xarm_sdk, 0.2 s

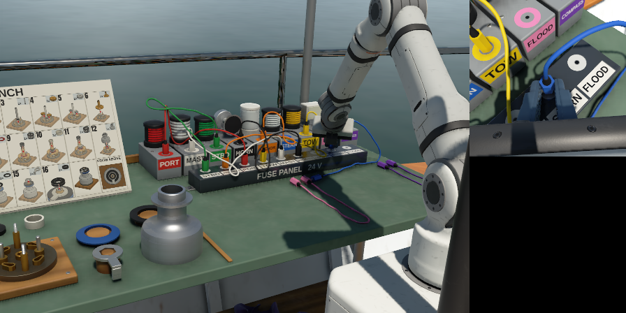R 726 -252 916, 55 -46 -69, -65 -76 0, 16. Camera -517 771 1429, 82 -46 -34, -48 -88 3
arm.set_servo_cartesian([725.6, -252.0, 916.3, -179.7, -46.0, -40.6])
arm.set_gripper_position(127)

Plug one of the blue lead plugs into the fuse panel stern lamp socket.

arm.set_servo_cartesian([725.6, -252.0, 902.5, -179.5, -45.5, -40.7])
arm.set_gripper_position(3)
